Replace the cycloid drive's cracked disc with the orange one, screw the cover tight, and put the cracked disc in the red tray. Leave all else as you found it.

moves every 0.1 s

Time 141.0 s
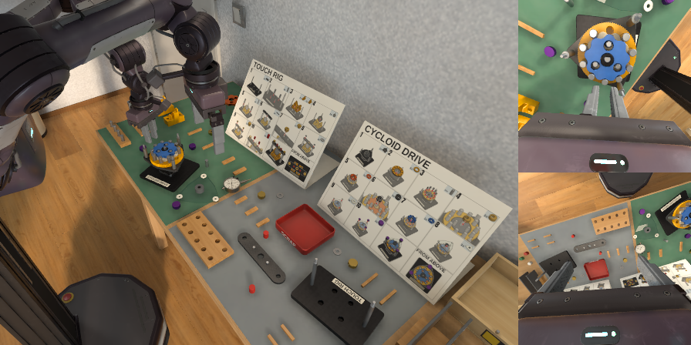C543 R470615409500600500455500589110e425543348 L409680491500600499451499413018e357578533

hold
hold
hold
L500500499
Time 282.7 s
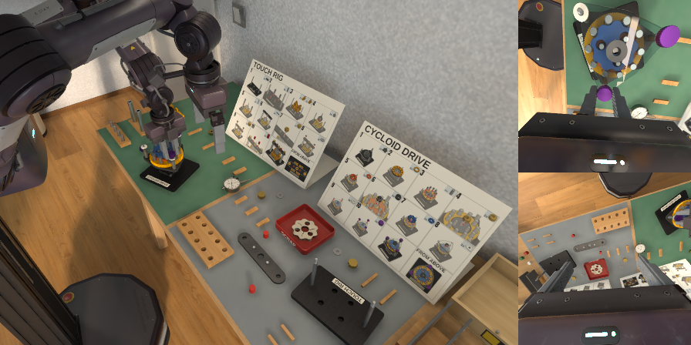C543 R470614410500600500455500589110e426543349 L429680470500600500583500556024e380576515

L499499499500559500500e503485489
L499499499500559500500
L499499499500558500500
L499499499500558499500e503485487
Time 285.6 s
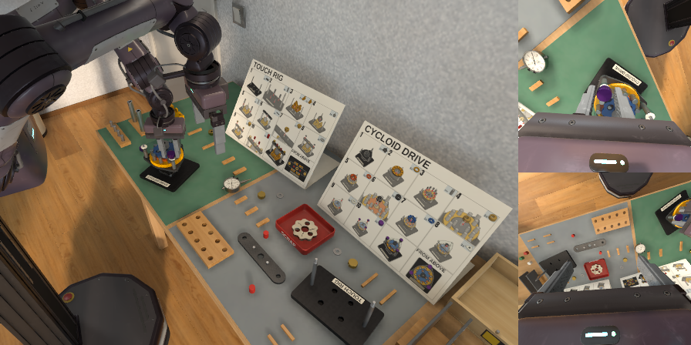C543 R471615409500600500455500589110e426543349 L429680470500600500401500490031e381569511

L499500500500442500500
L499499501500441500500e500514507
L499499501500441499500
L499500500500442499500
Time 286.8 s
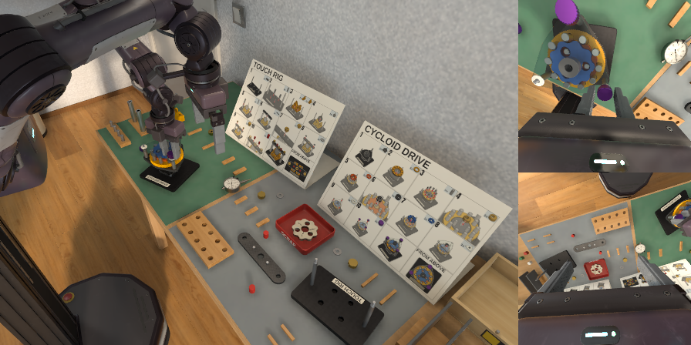C543 R470615409500600500455500589110e426543349 L429680470500600500594500465031e379583518

L499499500500442500500e502500498
L499500500500442500500
L498500500500441500500e501501499
L497500500500441500500e501501499
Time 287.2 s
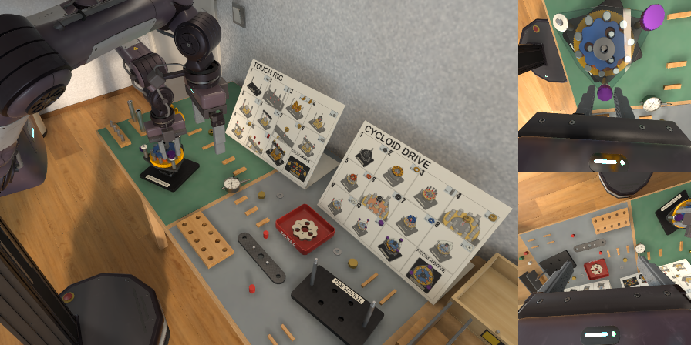C543 R471615409500600500455500589110e426543349 L429680470500600500586500552031e379583518

L498498500500442500500e501497498
L499499500499441500500
L499499500500441500500e502501498
L498500500500446500469e501499499
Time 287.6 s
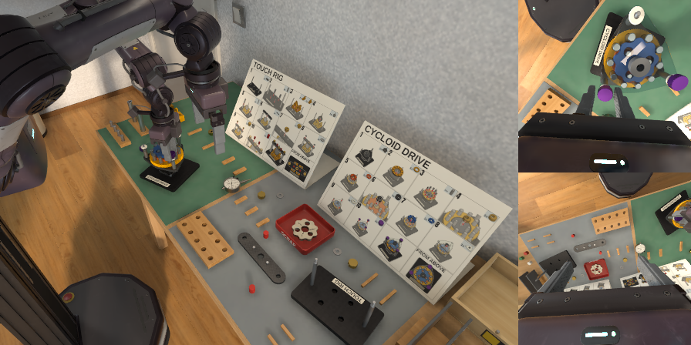C543 R470615409500600500455500589110e426543349 L428680470500600500513500599031e379583518

L499499499500467500500
L498500500500488500500
hold
hold
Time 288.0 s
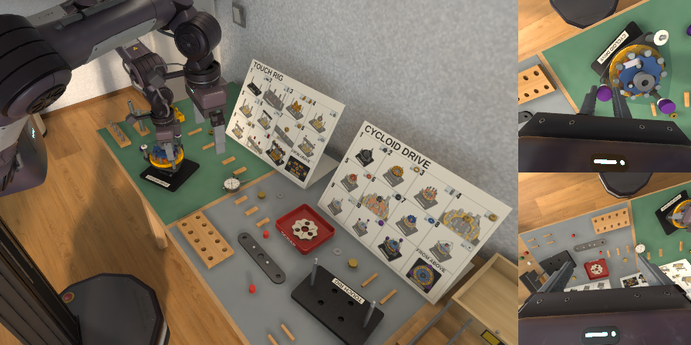C543 R471615410500600500455500589110e426543349 L428680470500600501483499598025e380584518

hold
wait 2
L499500499499525500500
L499500500500550500500e501489496
L499500500500558500500
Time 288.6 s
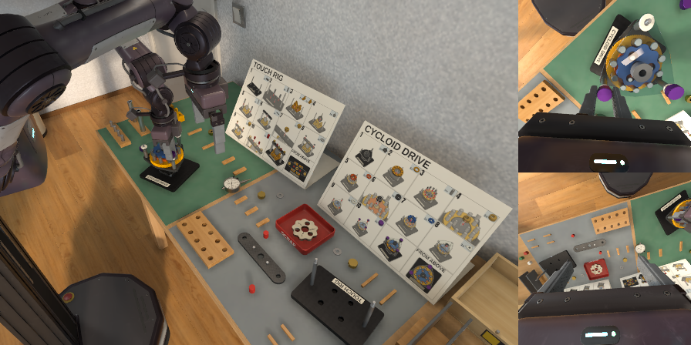C543 R470615410500600500455500589110e426543349 L428680470500600500520500598025e380581517

L499500500500559500500e502484492
L499500499500559500500
L499500499500558500500
L499500499500559500500e502486491
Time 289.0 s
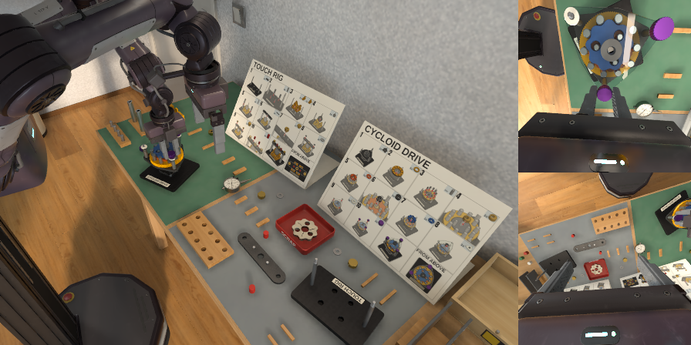C543 R470615410500600500455500589110e426543349 L429680470500600500589500546025e380575514

L499500499500559500500
L499500499500559500500
L499500499500559500500e503485487
L499500499501559500500e503490490
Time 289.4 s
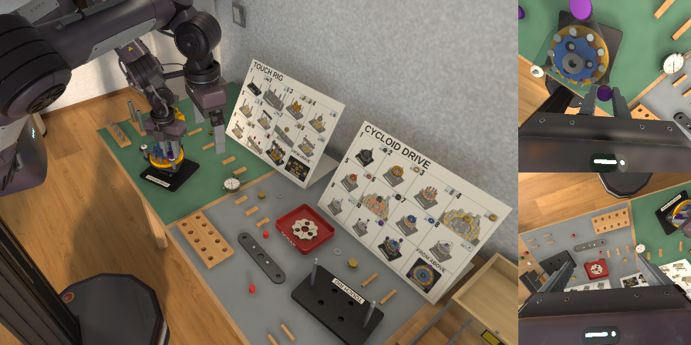C543 R470615410500600500455500589110e426543349 L429680470500600500591499459025e380568510

L498500499501558500500
L498500499500558500500e502501498
L498500499500559500500e502505501
L498500499500559500500e502502498
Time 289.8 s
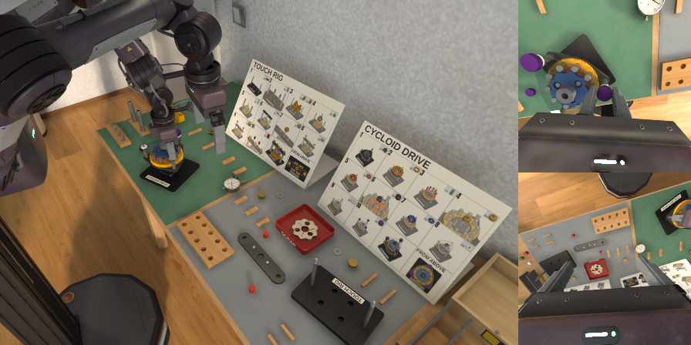C543 R471615409500600500455500589110e426543349 L429680470501600500525500403025e380567509

L498500499501558500500e502502498
L498500499501558500500e503501497
L498499499501559500500e502501498
L498499499501559500500e502504500
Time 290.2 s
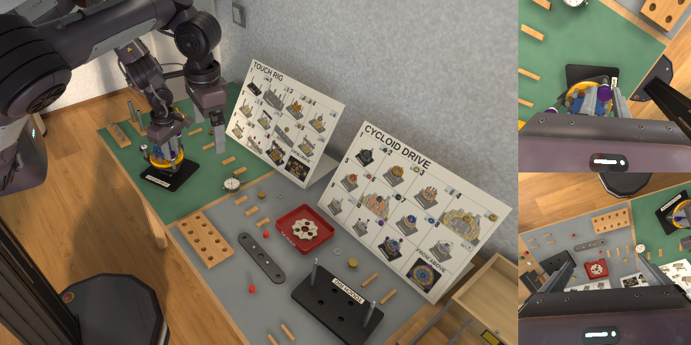C543 R471615410500600500455500589110e426543349 L429680470500600500440500420025e381566508

L498499499500559500500
L498500499500559500500e502501498
L498500499500558500500e502505501
L498500499500558500500e502502499
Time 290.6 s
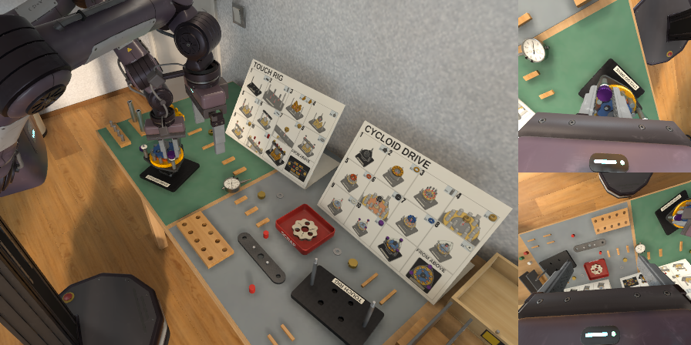C543 R470615409500600500455500589110e426543349 L429680470500600500401500486025e381566508

L498500500500555500514
L498500500500534500506
hold
hold
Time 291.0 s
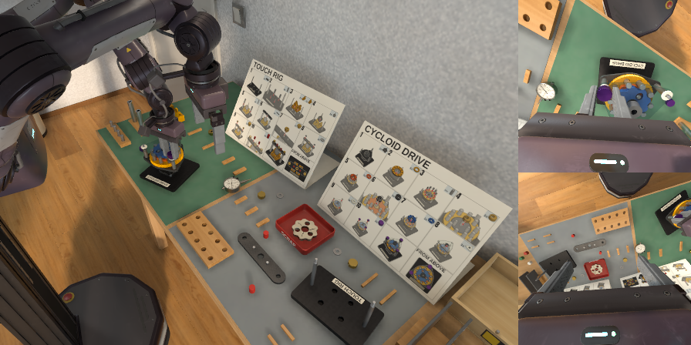C543 R470615409500600500455500589110e426543349 L429680470500600500412500548025e381564507

L498499499500500500500
L499499500
hold
hold
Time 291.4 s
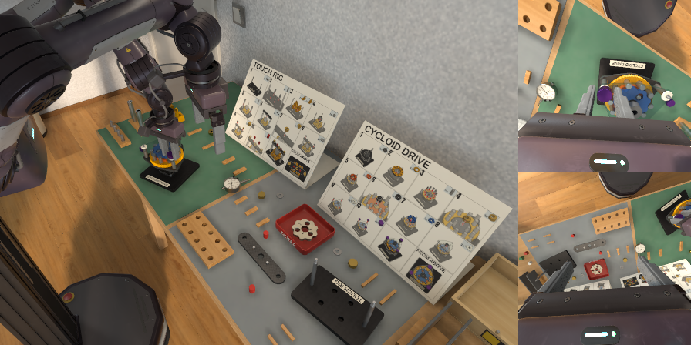C543 R470615409500600500455500589110e426543349 L429680469500600500412500548031e381564507

L499499501500475500500
L499499500500450500500
L499500500500441500500
L499500501500441499500
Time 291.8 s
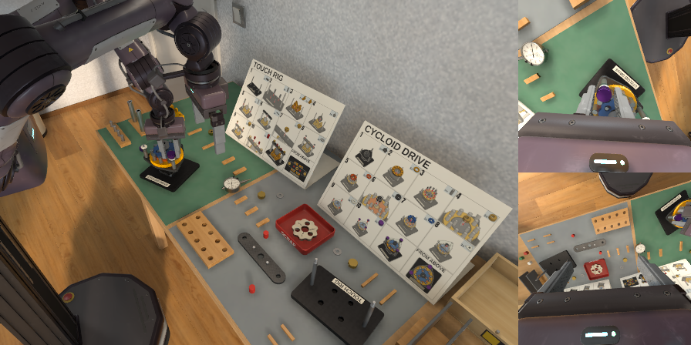C543 R471615409500600500455500589110e426543349 L429680470500600500402500478031e381569510

L499499501500442499500
L499499500500442500500
L499499500500441500500e501513505
L499500500500441500500
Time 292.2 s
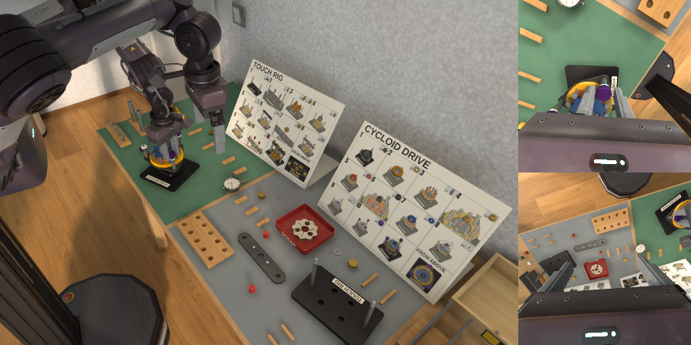C543 R470615409500600500455500589110e426543349 L429680470500600500456500410031e380576515

L499500500500442500500
L499500501500442500500
L499499501500442499500
L498499500500441499500e500508502
